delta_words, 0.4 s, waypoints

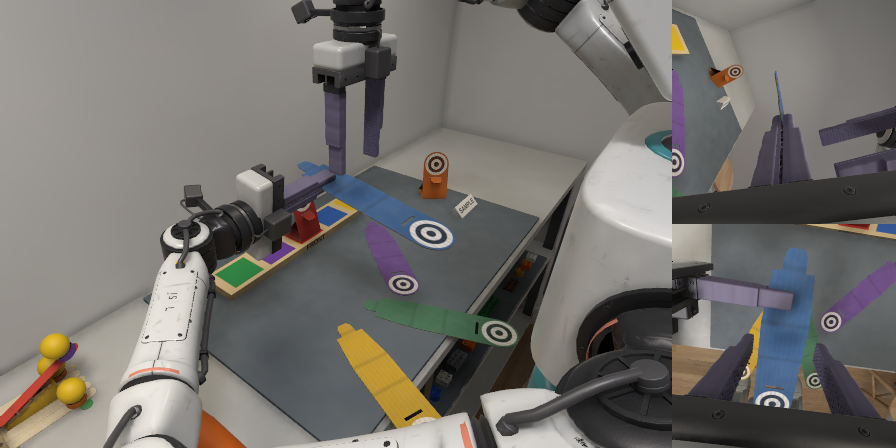R 27 261 604, 0 100 0, 64 0 77, 73. L -20 314 631, 64 0 77, 11 -99 -9, 0. Base. Camera 1412, 0 53 84, 100 1 0

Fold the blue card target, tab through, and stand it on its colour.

R left 45 up 34 away 36 tipaway 0 close 68 L up 1 tipaway 27 tipleft 33 B500500500
